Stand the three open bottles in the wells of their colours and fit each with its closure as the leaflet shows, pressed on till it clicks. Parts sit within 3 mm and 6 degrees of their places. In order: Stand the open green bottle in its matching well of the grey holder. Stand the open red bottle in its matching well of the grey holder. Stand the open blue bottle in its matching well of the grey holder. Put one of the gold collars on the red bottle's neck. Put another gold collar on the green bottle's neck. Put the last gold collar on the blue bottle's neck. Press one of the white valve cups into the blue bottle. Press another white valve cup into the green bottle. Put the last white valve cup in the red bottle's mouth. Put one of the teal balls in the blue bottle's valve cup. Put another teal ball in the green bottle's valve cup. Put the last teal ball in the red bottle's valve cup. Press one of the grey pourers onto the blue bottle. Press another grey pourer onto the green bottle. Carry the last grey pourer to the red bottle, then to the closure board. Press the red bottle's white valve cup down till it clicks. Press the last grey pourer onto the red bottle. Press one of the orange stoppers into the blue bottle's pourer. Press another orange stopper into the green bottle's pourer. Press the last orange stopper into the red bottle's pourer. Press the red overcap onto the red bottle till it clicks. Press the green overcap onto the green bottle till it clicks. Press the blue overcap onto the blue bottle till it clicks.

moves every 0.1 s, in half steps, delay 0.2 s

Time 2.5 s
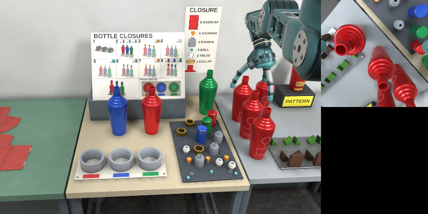C533 R595638504500600500463500593148t500416653i573542653m427542653e584560458

hold
R495500502500494500500t500506500i495497500m505497500
R489498509502484501500t500512500i490494500m510494500
R482498515502474501500t500511500i490494500m510494500
R477496517502468501500t500509500i491495500m509495500
R474498519502468501500t500506500i491495500m509495500
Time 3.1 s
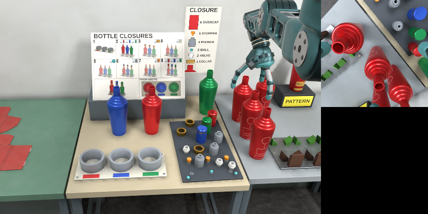C533 R592638506499600501450499587128t500427653i563536653m437536653e582561458

R474496519504468501500t500505500i491495500m509495500
R474498519504466501500t500505500i491495500m509495500
R476496519504466501500t500507500i491495500m509495500
R476498519501468503500t500508500i491495500m510495500
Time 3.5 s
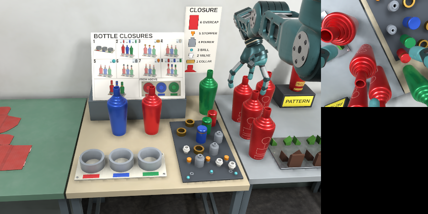C533 R588637510498600503432497573110t500434653i554531653m446531653e577560458

R476496521503468503500t500508500i490494500m510494500
R474500519503468503500t500508500i490494500m510494500
R474496521504468501500t500508500i490494500m510494500e484514499
R474498519502468501500t500508500i490494500m510494500e484536490
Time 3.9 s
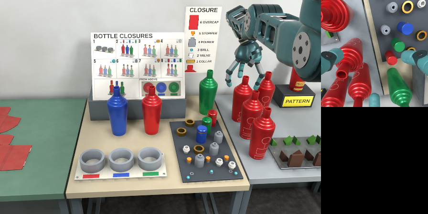C533 R582637514495600503416494555086t500443653i542524653m458524653e573562458

R475498517502466501500t500508500i489494500m511494500e484532492
R474496519504466501500t500511500i490494500m506497500e484522497
R474496519503466503500t500512500i495497500m505497500
R475498517504468501500t500513500i497498500m504498500
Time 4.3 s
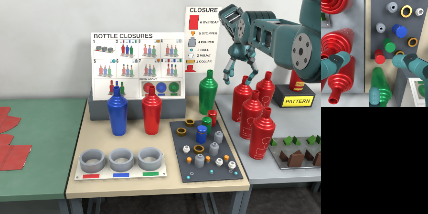C533 R576636519493600504404492528059t500456653i529517653m469518653e570568457

R477496517504468501500t500502499i497498499m503498499
R475498517502468501500t500510496i485491494m516491494
R474496519503466499500t500504500i499500500m501500500
R475496517504466499500t500508499i493496498m507496498
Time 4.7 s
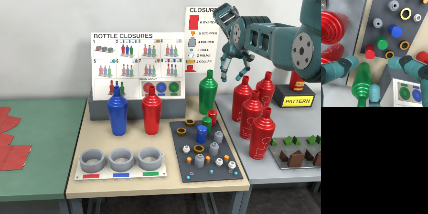C533 R571636522491600503401491507045t500464652i524514652m475514652e567569456

R477496517504468499500t500514496i488493494m513493494
R476496515504468499500t500499501i505503501m495503501
R475494517504468499500m491505503
R476496515503470497500t500492503
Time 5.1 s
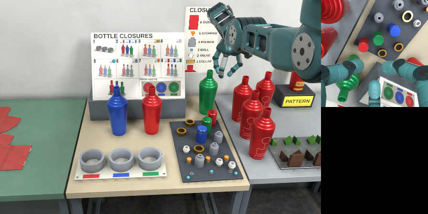C533 R566634525491600504402492481021t500477649i514508648m485509648e564572455

R478494516505470498500
R476496513505470498500
R476496513506470496500
R476494515506470496500
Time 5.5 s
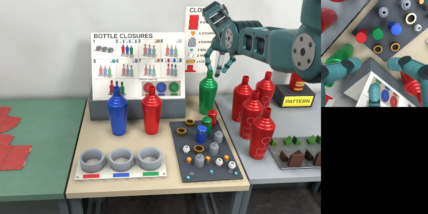C533 R560633529492600505410495456045t500469652i526515652m473515652e562574454

R478496514504470495500
R478494514506472496500
R476494513506472496500
R476496513506472496500
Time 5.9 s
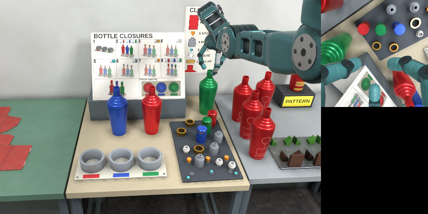C533 R556632532495600507420500439045t500469652i527515652m473516652e559576453

R476496513506472496500
R476496513506472496500
R476494513508472496500
R476494513508472496500
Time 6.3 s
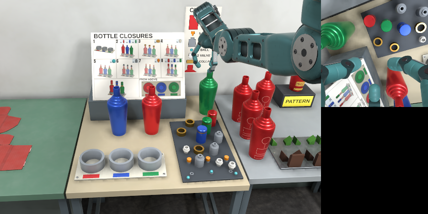C533 R550631535497599510438506422045t500469652i527515652m473516652e558578452

R477496511508472496500
R477496511508474496500
R477496511508474496500
R476494513510474497500
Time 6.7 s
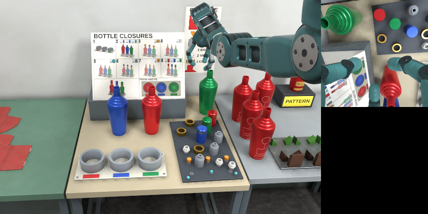C533 R545630538497599515455512411045t500469652i527515652m473516652e556581450

R475496512510474497500
R477498511510474497500
R477496511510474497500
R477496511511476498500
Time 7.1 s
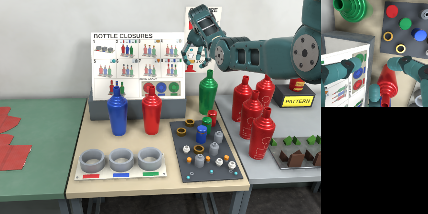C533 R540629540496598521474520405045t500469652i527515652m473516652e556584449

R477494511511476498500
R480496510511478500500
R482496509511482500500
R490498505506488500500
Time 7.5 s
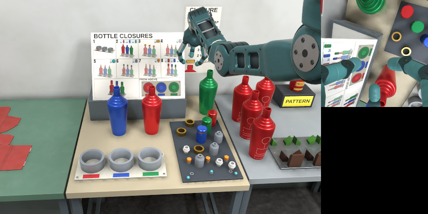C533 R535628543494596528489527404045t500469652i527515652m473516652e556587447

hold
hold
hold
B505500494
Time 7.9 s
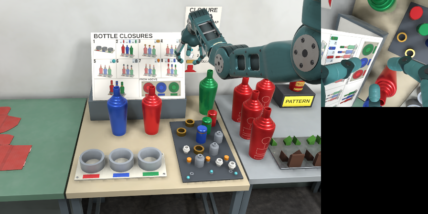C533 R534628543492595530495529405045t500469652i527515652m473516652e556588447

B517500479
R501502504 B531499461
B539498450
B539498450
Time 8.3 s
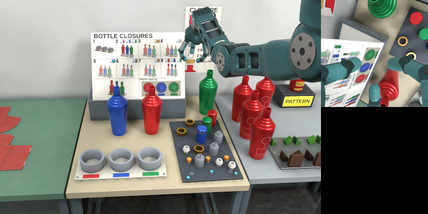C533 R543627551494595531489530405045t500469652i527515652m473516652e559588455

B531499461
B517500480
hold
R496486482
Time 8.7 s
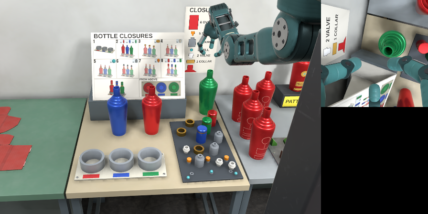C533 R562630571497595530478528407045t500469652i527515652m473516652e567588470

hold
hold
hold
hold
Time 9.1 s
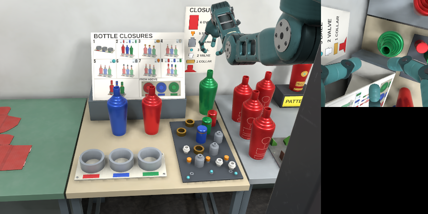C533 R561627567498595531478530407045t500469652i527515652m473516652e566588469

hold
hold
hold
hold
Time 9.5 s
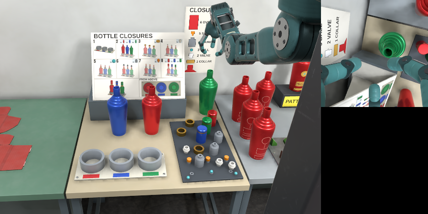C533 R561628568497595531478529407045t500469652i527515652m473516652e566588469

R501510504e500506500
R501524503e500522500
R500538500e500536500
R499546497e500542500
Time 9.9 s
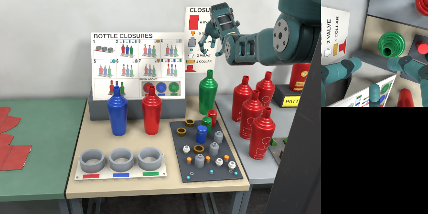C533 R561630569498595531478529407045t500469652i527515652m473516652e566590469

R498548499e500542500
R500544500e500542500
R502532501e500540500
Re500524500
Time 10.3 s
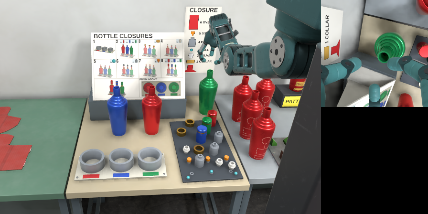C533 R561641568498595531478529407045t500469652i527515652m473516652e566599469

R500500500
hold
hold
hold
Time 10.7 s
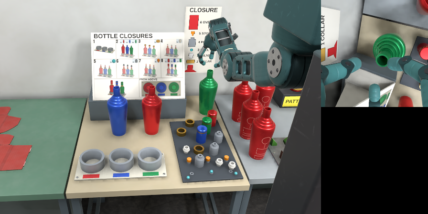C533 R561642569498595531478529407045t500469652i527515652m473516652e566602470

R504526499
R509548499
R507554498
R502548501t500502500i498499500m502499500
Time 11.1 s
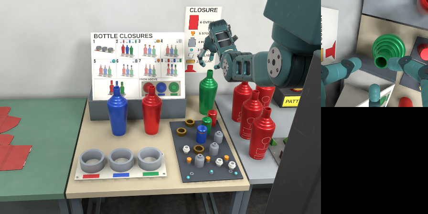C533 R562649568497595530478529407045t500469652i527515652m473516652e567603469

R500540500t500505500i497498500m504498500
R498530499
R498516499t500505500i497498500m504498500
Rt500505500i497498500m504498500
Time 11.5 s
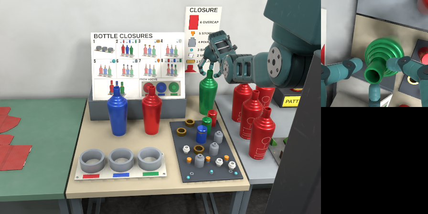C533 R562657568497595531478529407038t500473652i524514652m476514652e567604469

Rt500505500i497498500m504498500
Rt500505500i497498500m504497500
Rt500505500i497498500m504497500
Rt500499500i497498500m504497500
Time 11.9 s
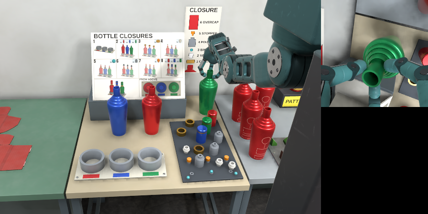C533 R562657568497595531478529407029t500478653i521512652m480512653e567604469

Ri496498500m504497500
Rt500508497i492495497m509495496
R500498500t500524489i475486485m525485483
R502490501t500535478i462478468m538478466e500490500
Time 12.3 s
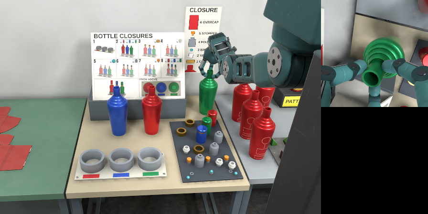C533 R562657568498595531478529407024t500479652i518511652m484510653e567604469

R500472500t500537475i459476462m541476460e500474500
R499454502e500460500
R500444500t500534477m540477462e500458500
R501444496i460477463e501462498
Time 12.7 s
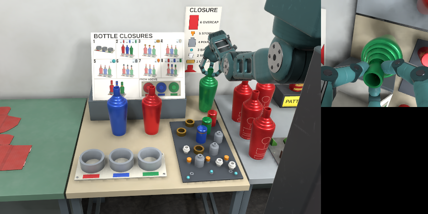C533 R562652569498595530478529407020t500482651i517510651m484509651e567599469

R501450498e501460498
R500468500e500460500
hold
hold
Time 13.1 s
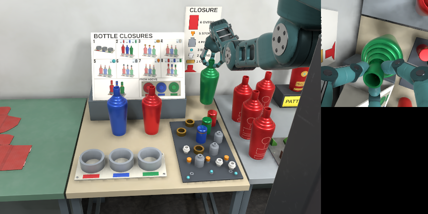C533 R562643568497595530478529407020t500482651i517510651m484509651e567590469

hold
hold
hold
R499472485
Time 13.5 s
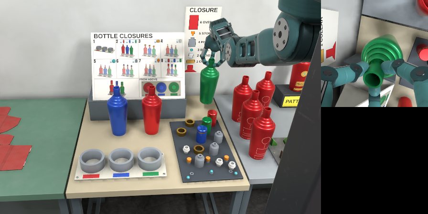C533 R562643568498595530478529407020t500482651i517510651m484509651e567589469

R499450468t500534476i459478463m541478462
R496446444i459478463m541478462
R494450426i459478463m541478462
R490454412t500534477i459478463m541478462
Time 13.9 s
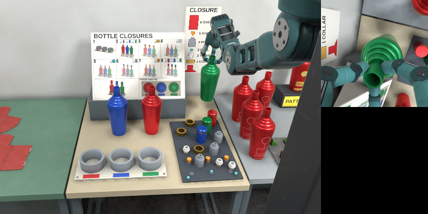C533 R562635562498595531478530407020t500482651i517510651m484509652e567598463

R489460405i459478463m541478462
R482468399496500501500i459479463m541478462
R476474398i459479463m541478462
R466482402i459479463m541479462
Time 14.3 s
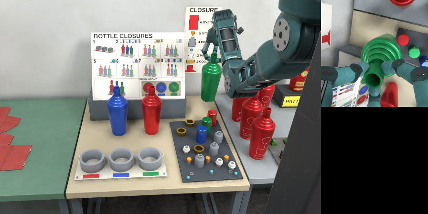C533 R559626540497595531478529407020t500482651i517510651m484509652e566611452

R458490403496500499500i459479463m541479462
R447498408i459479463m541479462
R437504414496500501500i459479463m541479462
R430510421494500500500i459479463m541479462
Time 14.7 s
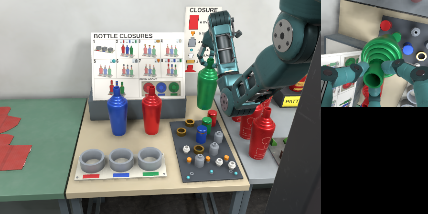C533 R551625522498595530478529407020t500482651i517510651m484509651e561619441

R426514428i459479463m541479462
R422518431496500501500i459479463m541479462
R422520431i458479463m542479462
R422520431496498501500i458480463m542479462
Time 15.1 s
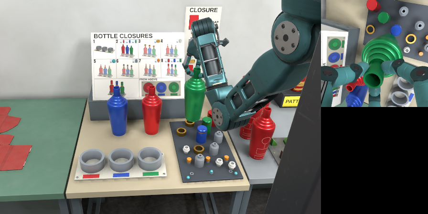C533 R535628506497596527478526406020t500482651i517510651m484509651e555623432

R422522433i458480463m542480462
R423522435i458480463m542480462
R423524435498498499500i458480463m542480462
R422524437496498501500i458480463m542480462
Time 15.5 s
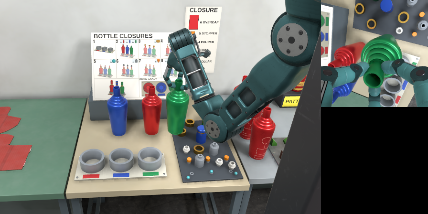C533 R516634489497597526479524405020t500482651i517510651m484509651e549625423

R422524437i458480463m542480462
R431520442i458480463m542480462
R443516451i458480463m542480462
R466510469i458480463m542480462
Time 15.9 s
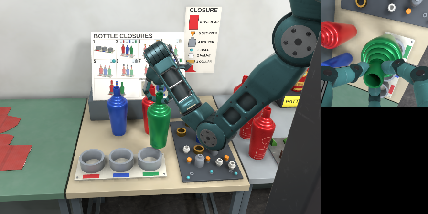C533 R501639477497597524480523405020t500482651i517510651m484509651e543626416

R488502487i458480463m542480462
Ri458480462m542480461
Ri458480462m542480461
Ri458480462m542480461
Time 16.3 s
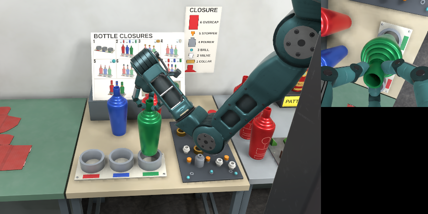C533 R496641473497597524479523405020t500482651i517510651m484509651e541625414

Rt500533478i458480462m542480462
R500500500i458480462m542480462
R504510501498500499500i458480462m542480461
R506522500496500499500i458480462m542480461
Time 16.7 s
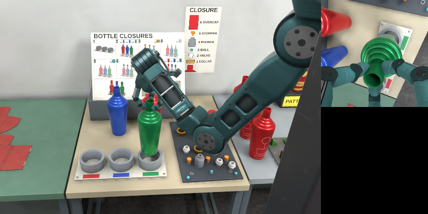C533 R496641474497597523480522405020t500482651i517510651m484509651e542625414

R504530499i457480462m543480461
R502528501i457480462m543480461
R500514500i457480462m543480461
Ri457480461m543480461
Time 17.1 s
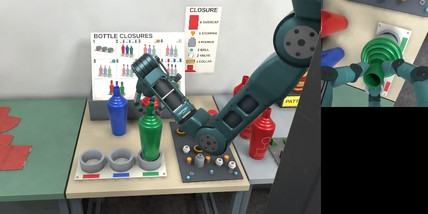C533 R497648474497598522480521404020t500482651i517510651m484509651e544627413

Ri457480461m543480461
Ri457480461m543480461
Ri457480461m543480461
Ri457480461m543480461
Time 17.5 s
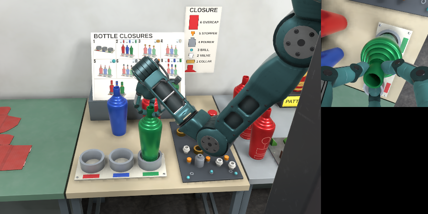C533 R497648474497598522480521404020t500482651i517510651m484509651e544627413

R501508498i457480462m543480461
R501524498i457480462m543480461
R501530498t500532479i457480461m543480461
R500530500t500530481i461480466m539480466
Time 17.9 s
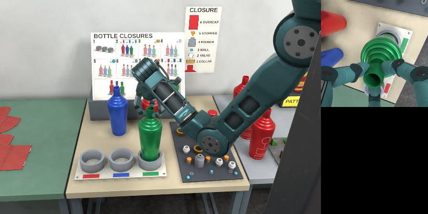C533 R497651474497598522480521404020t500482651i517510651m484509651e545627412

R500520500t500514493i479491488m521491488
Rt500499500i500500501m500500501
Ri501500500m499500500
R503500499t500499500i501501500m499501500
